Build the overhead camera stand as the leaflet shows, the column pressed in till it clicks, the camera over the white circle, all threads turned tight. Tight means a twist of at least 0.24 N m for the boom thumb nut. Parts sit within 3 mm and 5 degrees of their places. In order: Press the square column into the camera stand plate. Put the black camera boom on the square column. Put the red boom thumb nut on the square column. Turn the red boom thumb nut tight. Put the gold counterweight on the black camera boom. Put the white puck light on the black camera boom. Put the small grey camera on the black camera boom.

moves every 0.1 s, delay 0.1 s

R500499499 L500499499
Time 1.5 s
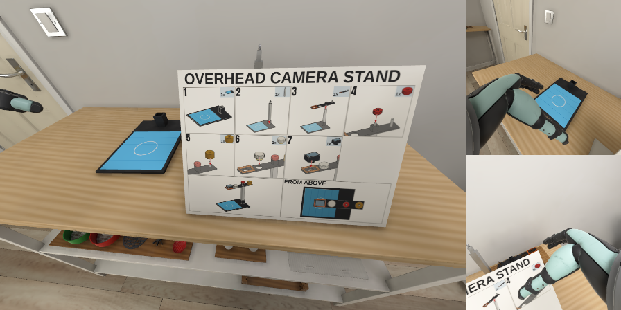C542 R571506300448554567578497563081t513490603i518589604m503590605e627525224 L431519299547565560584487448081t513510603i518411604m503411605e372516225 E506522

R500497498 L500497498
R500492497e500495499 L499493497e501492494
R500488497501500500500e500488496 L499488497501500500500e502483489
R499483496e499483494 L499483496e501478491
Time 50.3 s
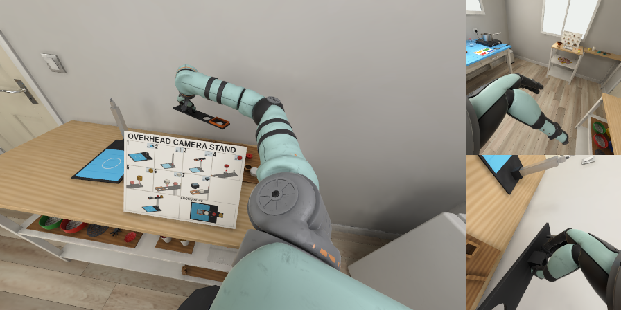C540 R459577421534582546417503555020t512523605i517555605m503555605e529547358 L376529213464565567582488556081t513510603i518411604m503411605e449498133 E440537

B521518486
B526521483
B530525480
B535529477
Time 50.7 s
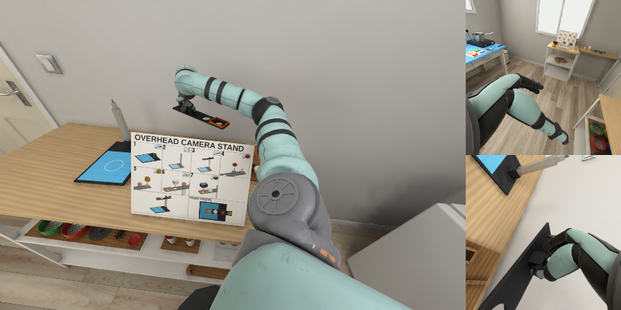C540 R459577421534582546417504555020t512523605i517555605m503555605e529547358 L376529214465565567582488556081t513510603i518411604m503411605e448498133 E440537

B539531475
B542534473
B544536471
B547538468
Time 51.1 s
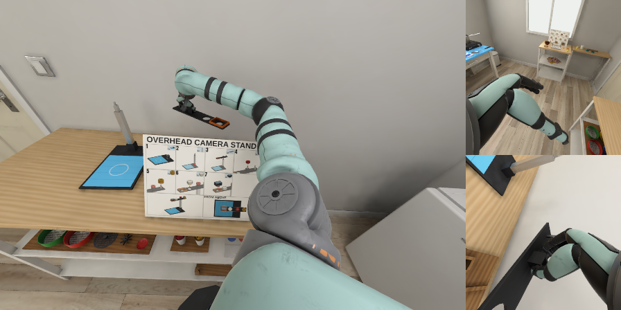C540 R459577421534582546417504555020t512523605i517555605m503555605e531547359 L376529214465565567582487556081t513510603i518411604m503411605e453498133 E440537

B550541467
Rt501521493 B553542466
B554543465
B555544464
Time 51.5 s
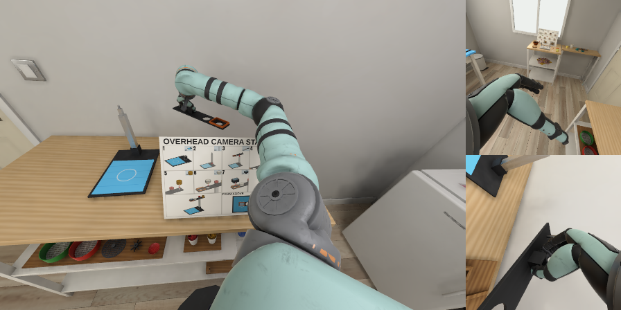C540 R459577421534582546417504555020t512523605i517555605m503555605e529547358 L376529214465565567582487556081t513510603i518411604m503411605e449498134 E440537

B556545463
B556545463
B556545463
B555544464
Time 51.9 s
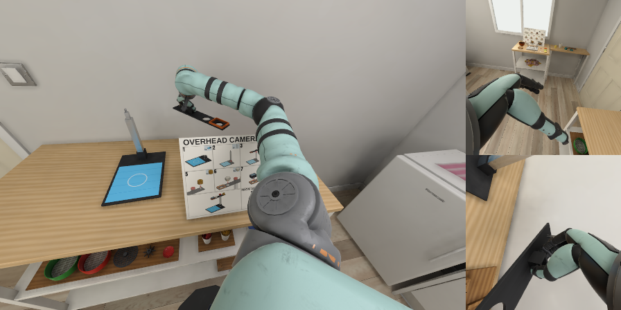C540 R459577421534582546417504555020t513523605i517555605m503555605e532547359 L376529214465565567582487556081t513510603i518411604m503411605e454498133 E440537

B554543465
B552542466
B550540467
B548538469
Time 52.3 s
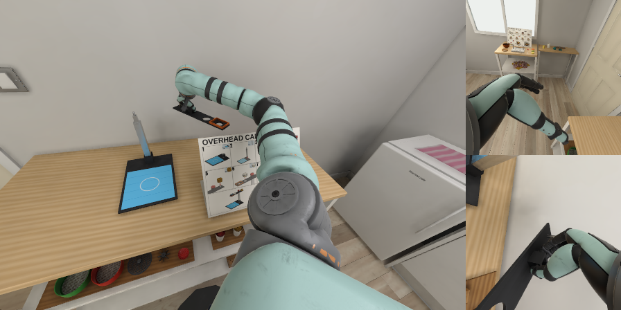C540 R459577421534582546417504555020t513523605i517555605m503555605e531547358 L377529214465565567582487556081t513510603i518411604m503411605e450498133 E440537

B545536470
B542534472
B538531475
B534528478
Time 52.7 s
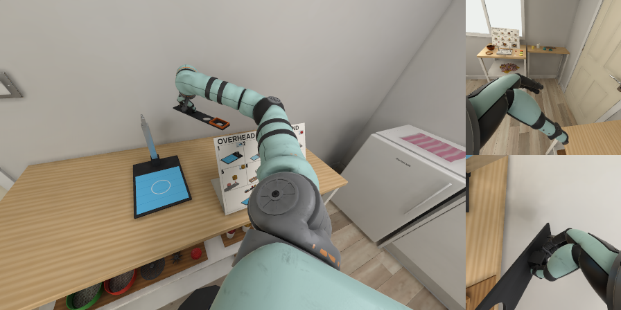C540 R460577421534582546417504555020t513523605i517555605m503555605e532547358 L377530214465565567582487556081t513510603i518411604m503411605e453498133 E440537

B530525480
B526521483
B521518486
B516514489
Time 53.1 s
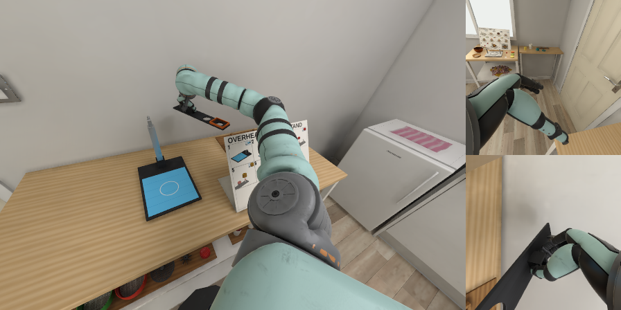C540 R460577421534582546417504555020t513523605i517555605m503555605e531547358 L377530214465565567582487556081t513510603i518411604m503411605e450498133 E440537

B512510492
B507506495
hold
hold
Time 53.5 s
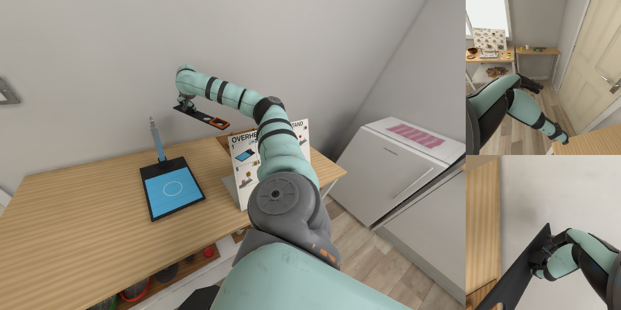C540 R460577421534582546417504555020t513523605i517555605m503555605e531547358 L377529213465565567582487556081t513510603i518411604m503411605e450498133 E440537

R496494494500502500500
R487490487500505499500
R476485479499509499500
R469481472499511499500
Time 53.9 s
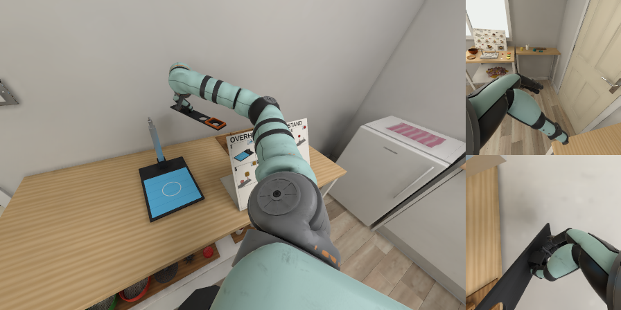C540 R452573414539582541423505563020t513523605i517555605m503555605e523547358 L376529214465565567582488556081t513510603i518411604m503411605e449498133 E440537

R464479467500513499500
R462477465500514499500
R462478464499514498500
R463481464499514498500
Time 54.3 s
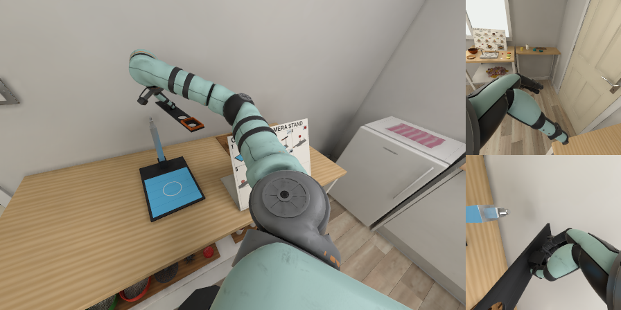C540 R436564399548582531438507578020t513523605i517555605m503555605e502545354 L377529214465565567582487556081t513510603i518411604m503411605e449498133 E440537

R466486467500512499500
R472492472500510499500
R483501483500506499500
R494508493500503500500
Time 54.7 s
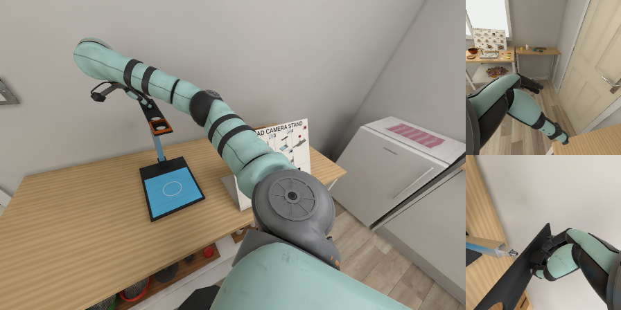C540 R426563390552581525448507585020t513523605i517555605m503555605e486543346 L377530214465565567582487556081t513510603i518411604m503411605e450498133 E440537

R500506498
R502501499
hold
hold
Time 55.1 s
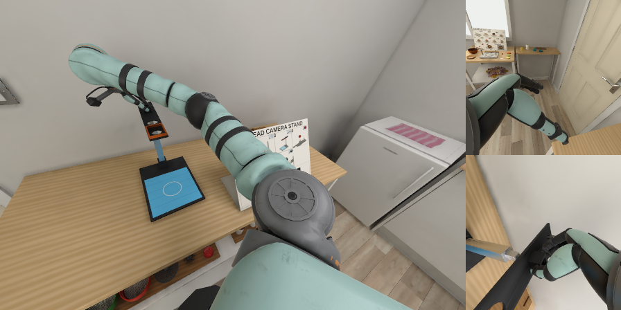C540 R425565390552582525449507586020t513523605i517555605m503555605e485544346 L377529214465565567582487556081t513510603i518411604m503411605e449498133 E440537

hold
R502500499
R502502499499499501500
R502503499
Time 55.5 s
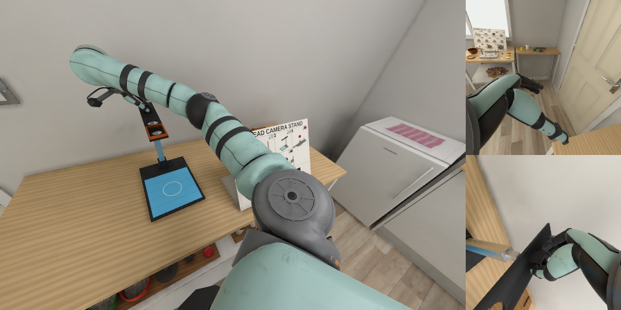C540 R425566390552582525448507585020t513523605i517555605m503555605e486545347 L377529214465565567582487556081t513510603i518411604m503411605e450498133 E440537

R503503499499500501500
R502503499499500501500
R501503499
R501503499
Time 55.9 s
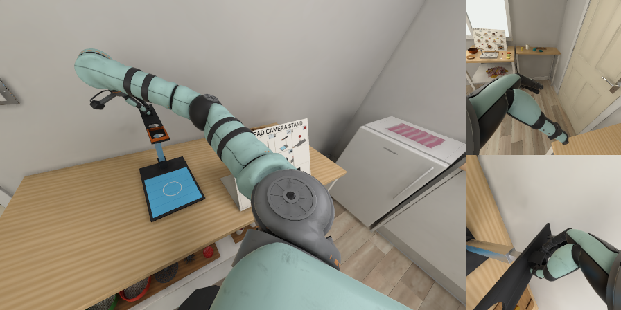C540 R425569390551583524448507585020t513523605i517555605m503555605e487546347 L377529214465565567582487556081t513510603i518411604m503411605e449498133 E440537

R502503499m500495499
R502503499
R501503499
R501503499
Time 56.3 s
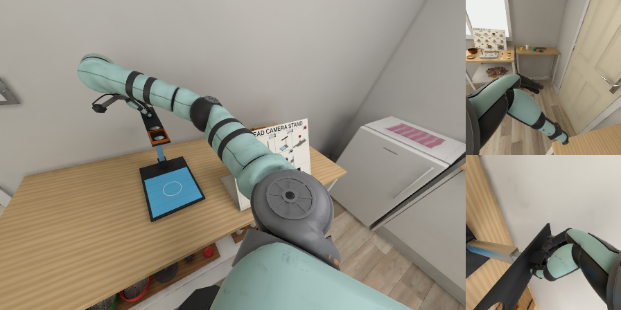C540 R425571390551583524448507585020t513523605i517555605m503555605e487547348 L377529214465565567582487556081t513510603i518411604m503411605e450498133 E440537

R501503499
R501503499
R502503498
R502503498
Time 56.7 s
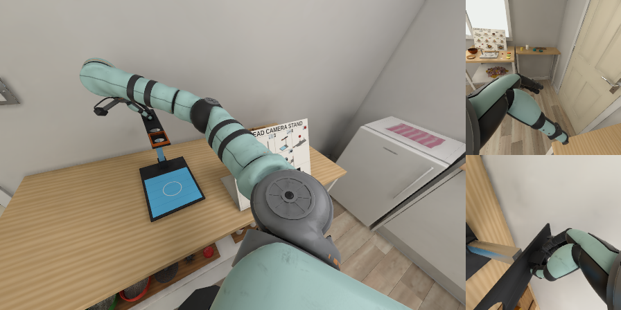C540 R425574390551583524448507585020t513523605i517555605m503555605e488548348 L377529214465565567582487556081t513510603i518411604m503411605e450498133 E440537

R501503499
R501503499
R501503499
R501503499
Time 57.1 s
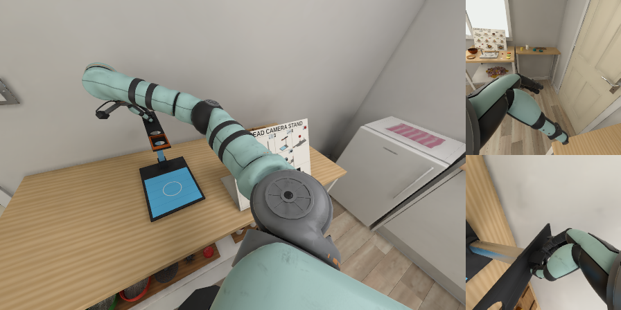C540 R425576390551583524448507585020t513523605i517555605m503555605e488549348 L377529214465565567582487556081t513510603i518411604m503411605e450498133 E440537

R501503499
R501503499
R501503499
R501503499t499521492i500487495
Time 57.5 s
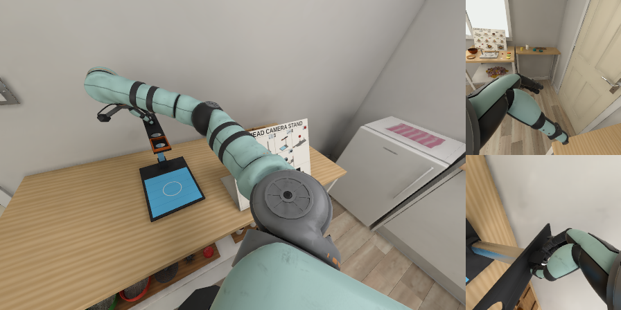C540 R425578390551583524448507585020t513523605i517555605m503555605e488551348 L377529214465565567582487556081t513510603i518411604m503411605e449498133 E440537

R502503499
hold
R501499499
hold
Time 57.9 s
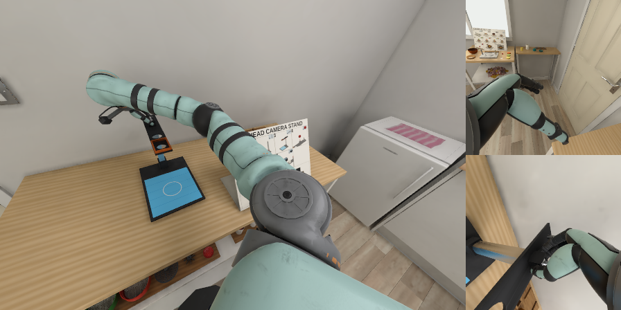C540 R425579390551583524448507585019t513523604i517555605m503555605e488551349 L377529214465565567582487556081t513510603i518411604m503411605e449498133 E440537

hold
R501499499499500501500t499511497i500493498m500497499
R501499499499500502500t500499500i500499500m500499500
R502498499i500501500m500501500
R502498499499500501500t500499500i500502500m500502500
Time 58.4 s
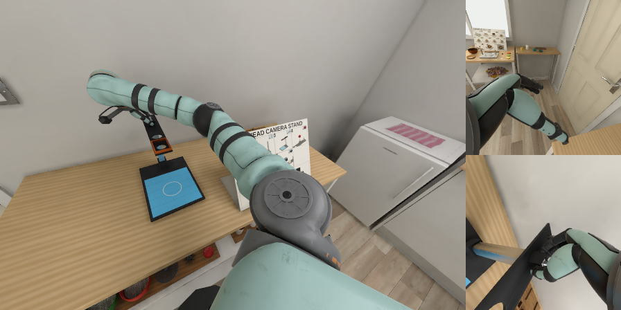C540 R425579390549584524448507585022t513521605i517556605m503556606e489551349 L377529214465565567582487556081t513510603i518411604m503411605e449498133 E440537

Rt500499500i500502500m500503500
R501496499499501501500t500498500i500503500m500503500
R499488499t500493500i500509500m500508500
R500479500499501502500t500498500i500504500m500502500e497486498
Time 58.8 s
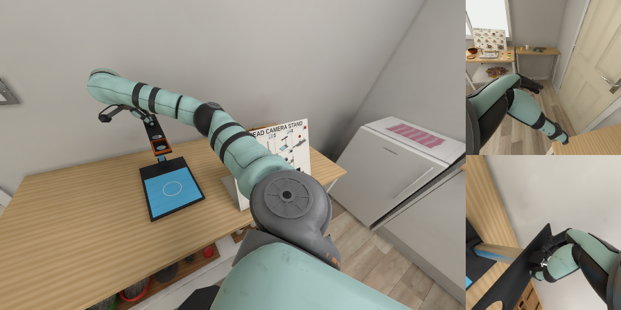C540 R425576390548585522449507585032t513517605i517562605m503562606e488550348 L377529214465565567582487556081t513510603i518411604m503411605e449498133 E440537

R514475509498504507500t500494500i500507500m500506500e512486506
R529477520498509512500t500491500i500508500m500508500
R539486527498511513500
R540494528497510513500
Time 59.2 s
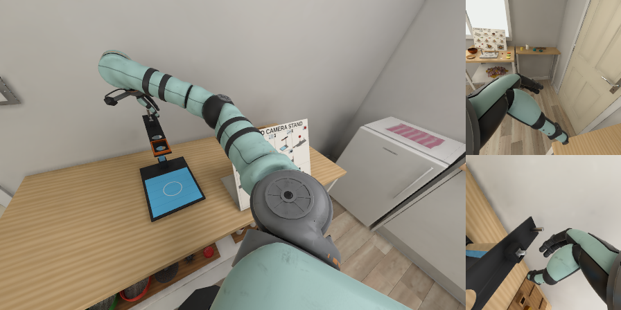C540 R435569397537592515458502591047t512510605i517569605m503569606e499546353 L377530214465565567582487556081t513510603i518411604m503411605e450498133 E440537

R531498522497508510500
R520499513499505506500
R510499505500502503500
R503498500500501501500
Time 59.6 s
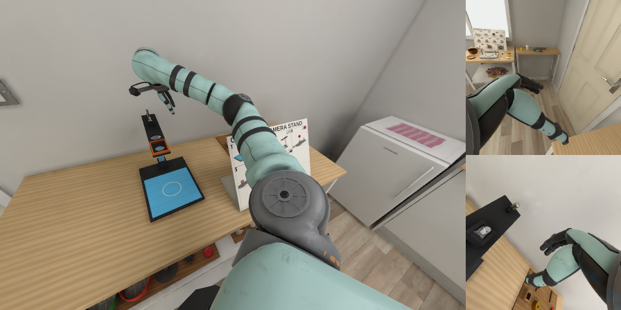C540 R444570404527596510465500594050t512508605i517571605m503570606e509546356 L376529214465565567582487556081t513510603i518411604m503411605e449498133 E440537

hold
R500498499
hold
hold
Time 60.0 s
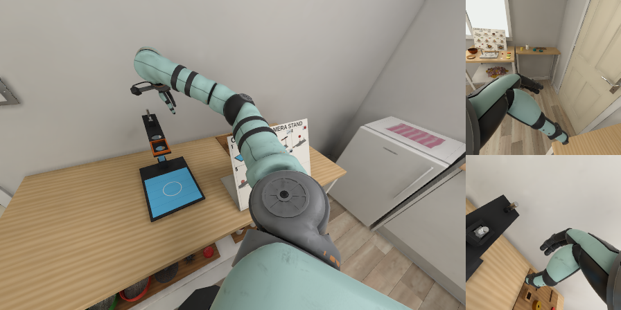C540 R444569404528596510465500594050t512508605i517571605m503570606e509546356 L376529214465565567582487556081t513510603i518411604m503411605e449498133 E440537

hold
hold
B499499500
B496494500
R502498499 B492487501
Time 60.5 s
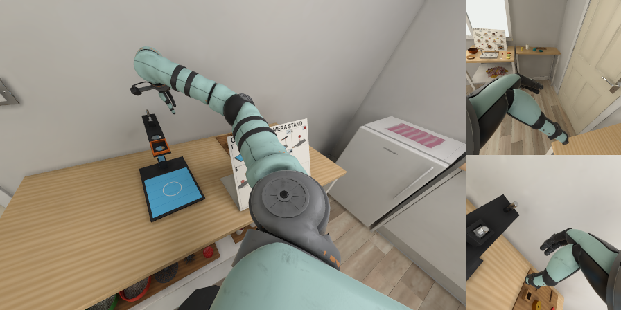C540 R444569404528596510465500594050t512508605i517571605m503570606e510546357 L377530214465565567582487556081t513510603i518411604m503411605e451498134 E440537

B488481502
B483475502
B479468503
B475462504
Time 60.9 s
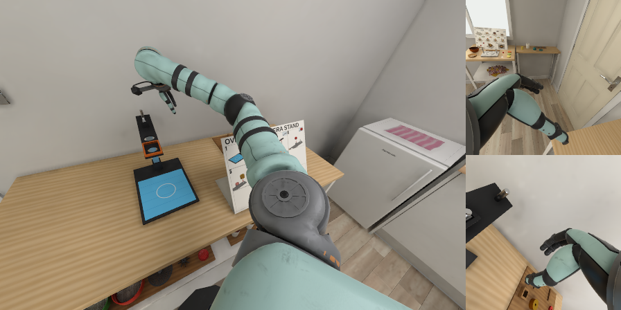C540 R445569404528596510465500594050t512508605i517571605m503570606e512546358 L377530214465565567582487556081t513510603i518411604m503411605e453498134 E440537

B472458504
B469454504
B466450504
B465447505
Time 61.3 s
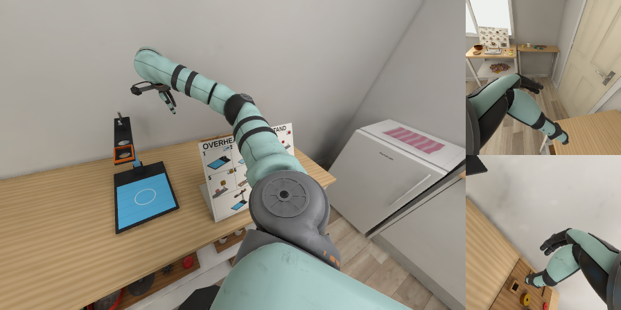C540 R444569404528596510465500594050t512508605i517571605m503570606e510546356 L377530214465565567582487556081t513510603i518411604m503411605e450498133 E440537

B463444505
B462442505
B462442505
B462442506
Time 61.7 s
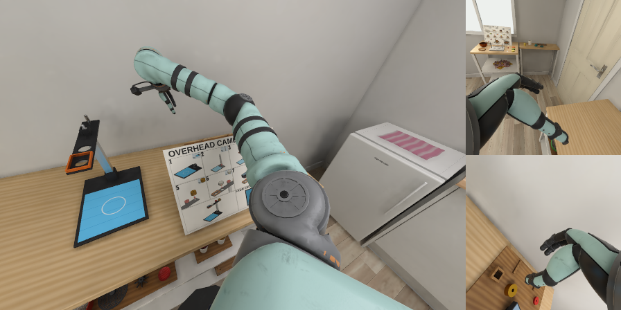C540 R444569404528596510465500594050t512508605i517571605m503570606e509546356 L376529214465565567582487556081t513510603i518411604m503411605e449498133 E440537

B462443506
B463445505
B464447504
B467450504
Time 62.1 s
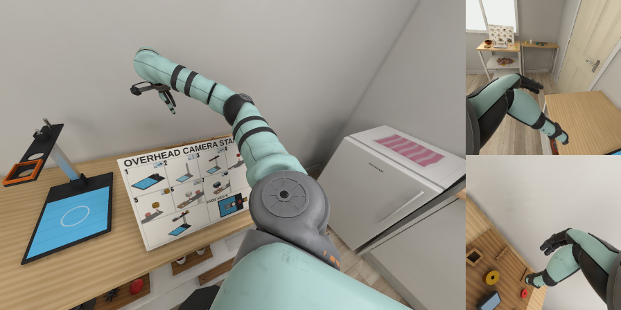C540 R444569404528596510465500594050t512508605i517571605m503570606e508546356 L376529214465565567582487556081t513510603i518411604m503411605e449498133 E440537

B470454504
B472458504
B475463504
B480469503
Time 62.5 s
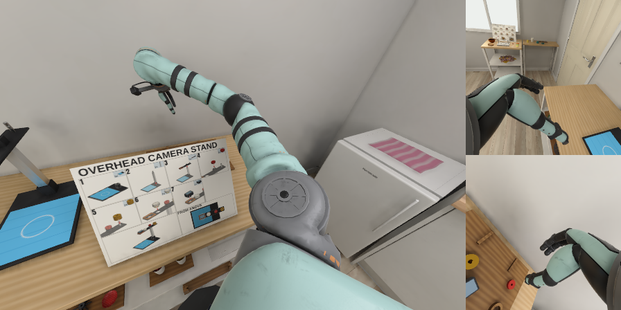C540 R443570404527596510465501594050t512508605i517571605m503570606e509546356 L376529214465565567582488556081t513510603i518411604m503411605e450498134 E440537

B484475502
B487481502
B492488501
B497495500
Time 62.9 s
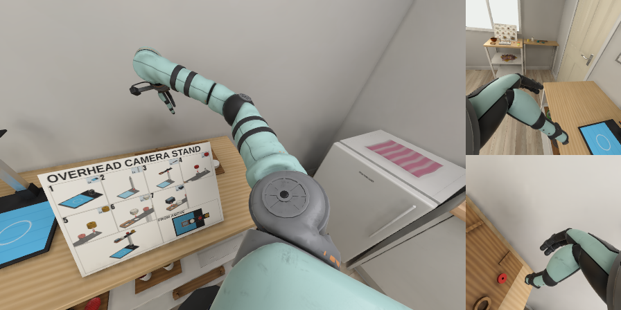C540 R443570404527596510465501594050t512508605i517571605m503570606e508546356 L376529213465565567582488556081t513510603i518411604m503411605e448498133 E440537

hold
hold
hold
hold
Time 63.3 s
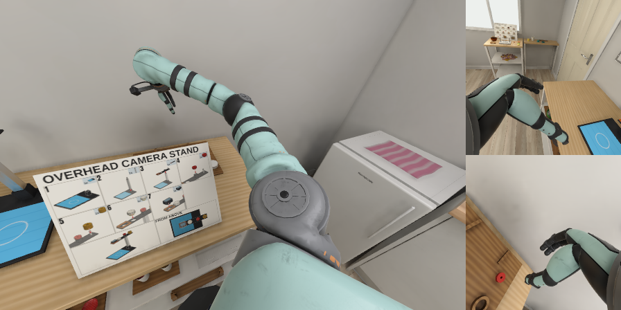C540 R444569404528596510465500594050t512508605i517571605m503570606e509546356 L376530214465565567582487556081t513510603i518411604m503411605e450498133 E440537

hold
hold
hold
hold
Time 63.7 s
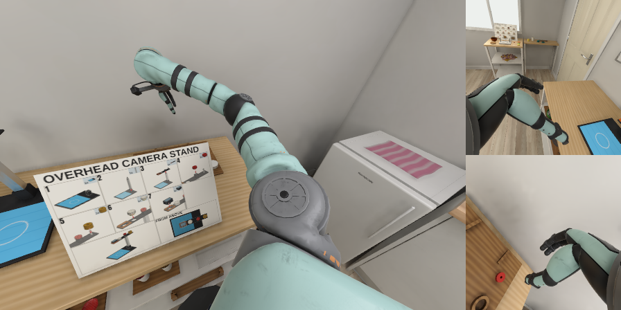C540 R444569404528596510465500594050t512508605i517571605m503570606e508546356 L376529214465565567582487556081t513510603i518411604m503411605e449498133 E440537

hold
R505507501500501502500
R511518505499502503500
R516530509499504505500
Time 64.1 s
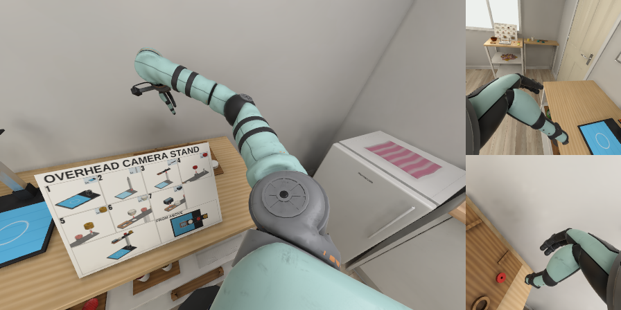C540 R446574405526596509467500594050t512508605i517571605m503570606e512548357 L377530214465565567582487556081t513510603i518411604m503411605e449498133 E440537

R520540512498505507500
R522547513498505508500
R523550514498505509500
R524551514498506509500
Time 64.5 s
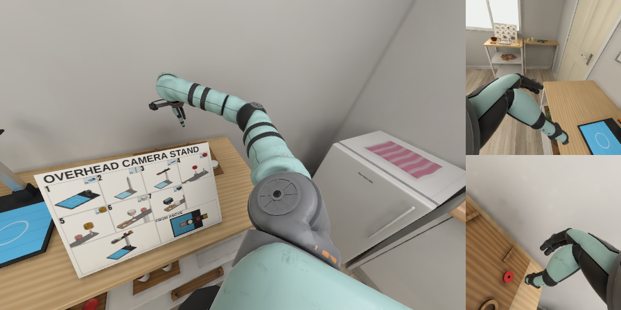C540 R453591410517598505473499596050t513508605i517571605m503570606e523555358 L376529214465565567582487556081t513510603i518411604m503411605e449498133 E440537

R524550514498506509500
R522545513498505508500
R519539510498504507500
R514528507499503505500
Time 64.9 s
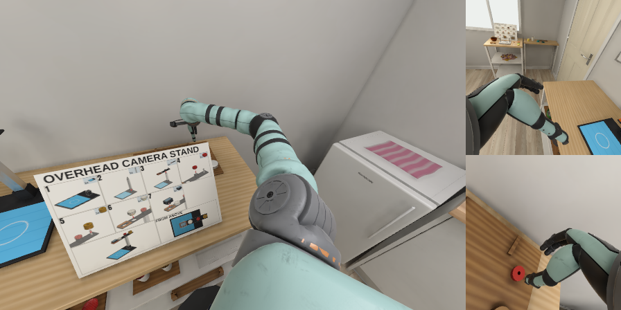C540 R463615417503600500482500598050t513508605i517571605m503570606e531562357 L376529214465565567582487556081t513510603i518411604m503411605e449498133 E440537

R509517505500502503500
R505508501500501502500
R502501499
hold
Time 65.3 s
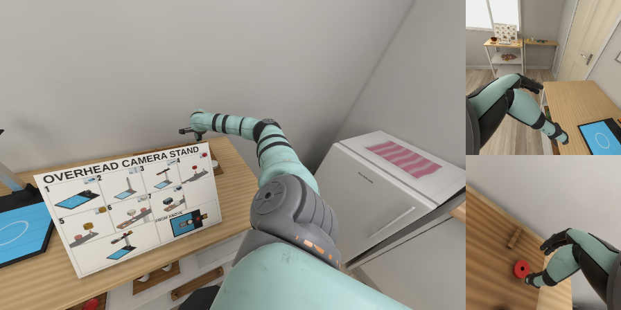C540 R466621418500600500484500599050t513508605i517571605m503570606e533564357 L376529214465565567582487556081t513510603i518411604m503411605e449498133 E440537

hold
R500505499
R501513499
R501519499500501500500
